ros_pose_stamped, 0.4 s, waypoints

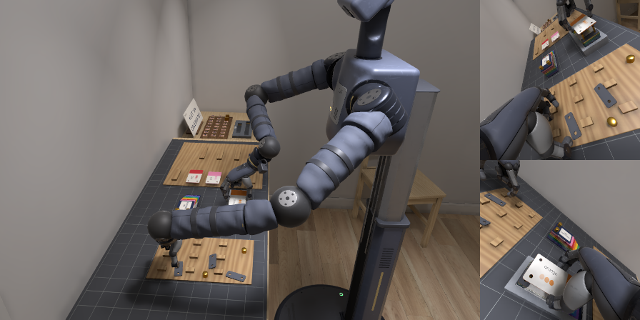R 431 20 95, 0 1 -100, 100 -5 0, 55, tips 15 12 125, 24 81 125, 6 81 125, -10 41 60, -21 40 54. L 597 287 64, 0 0 -100, -13 99 0, 41, tips 15 -8 117, 15 -85 118, 6 -43 74, -10 -40 66, -22 -39 59. Base. Camera 390 1066 802, 3 -88 -47, -100 -3 0
right_pose: {position: {x: 0.4306, y: 0.0195, z: 0.0951}, orientation: {x: -0.725, y: -0.689, z: -0.002, w: 0.003}}
right_gripper: {position: 0.0549}
right_thumb: {thumb_x: 0.0153, thumb_y: 0.0115, thumb_z: 0.1247}
right_index: {index_x: 0.0235, index_y: 0.0813, index_z: 0.1254}
right_middle: {middle_x: 0.0059, middle_y: 0.0815, middle_z: 0.1253}
right_ring: {ring_x: -0.0096, ring_y: 0.0411, ring_z: 0.0603}
right_little: {little_x: -0.0210, little_y: 0.0404, little_z: 0.0541}
left_pose: {position: {x: 0.5969, y: 0.2871, z: 0.0638}, orientation: {x: -0.066, y: 0.998, z: 0.001, w: 0.000}}
left_gripper: {position: 0.0408}
left_thumb: {thumb_x: 0.0150, thumb_y: -0.0084, thumb_z: 0.1175}
left_index: {index_x: 0.0153, index_y: -0.0852, index_z: 0.1183}
left_middle: {middle_x: 0.0061, middle_y: -0.0433, middle_z: 0.0740}
left_ring: {ring_x: -0.0097, ring_y: -0.0398, ring_z: 0.0658}
left_little: {little_x: -0.0217, little_y: -0.0389, little_z: 0.0592}
base: {forward: 0.0000, left: 0.0000, turn_left: 0.000}

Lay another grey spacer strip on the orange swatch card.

right_pose: {position: {x: 0.4310, y: 0.0195, z: 0.0918}, orientation: {x: -0.725, y: -0.689, z: 0.000, w: -0.001}}
right_gripper: {position: 0.0400}
right_thumb: {thumb_x: 0.0149, thumb_y: 0.0167, thumb_z: 0.1245}
right_index: {index_x: 0.0233, index_y: 0.0790, index_z: 0.1253}
right_middle: {middle_x: 0.0059, middle_y: 0.0792, middle_z: 0.1250}
right_ring: {ring_x: -0.0097, ring_y: 0.0412, ring_z: 0.0602}
right_little: {little_x: -0.0206, little_y: 0.0404, little_z: 0.0539}
left_pose: {position: {x: 0.5991, y: 0.2873, z: 0.0447}, orientation: {x: -0.067, y: 0.998, z: 0.002, w: 0.000}}
left_gripper: {position: 0.0409}
left_thumb: {thumb_x: 0.0153, thumb_y: -0.0078, thumb_z: 0.1171}
left_middle: {middle_x: 0.0061, middle_y: -0.0433, middle_z: 0.0741}
left_ring: {ring_x: -0.0097, ring_y: -0.0398, ring_z: 0.0659}
left_little: {little_x: -0.0215, little_y: -0.0389, little_z: 0.0593}
